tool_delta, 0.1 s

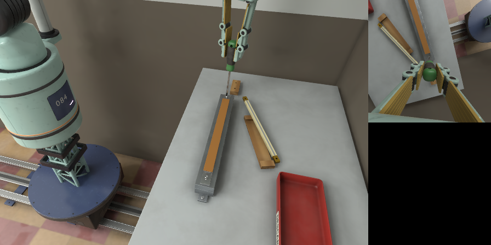R 148 377 731, 0 100 0, -76 0 65, 32. Camera 600, 0 68 73, 100 1 0

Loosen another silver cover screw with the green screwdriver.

R499499500500500542468
